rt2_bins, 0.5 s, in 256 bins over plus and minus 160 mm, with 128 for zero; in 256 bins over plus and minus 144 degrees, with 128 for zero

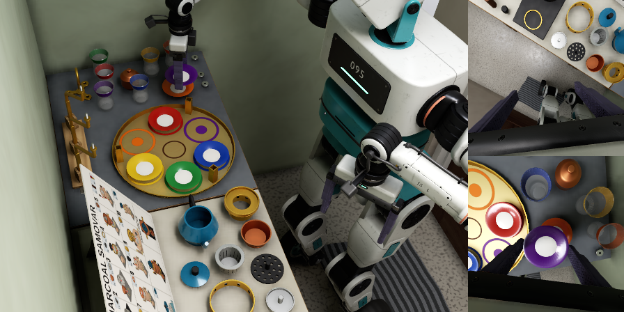R 331 -519 95, 0 0 -100, -57 -82 0, 99. L 300 240 258, 0 0 -100, 43 -90 0, 128. Base. Camera 957 722 1352, -36 -53 -76, -86 51 5

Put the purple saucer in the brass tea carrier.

0 135 198 133 128 128 153 74 128 128 128 128 128 128 0 128 128 128
